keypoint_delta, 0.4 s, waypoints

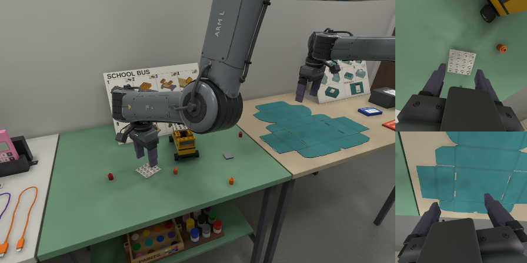R 445 366 894, 0 100 0, 80 0 60, 94. L -177 495 645, 0 100 0, 74 0 -67, 62. Base. Camera 1332, 0 51 86, 100 0 0

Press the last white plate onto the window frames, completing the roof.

R500500500 L500519502500500500499500499
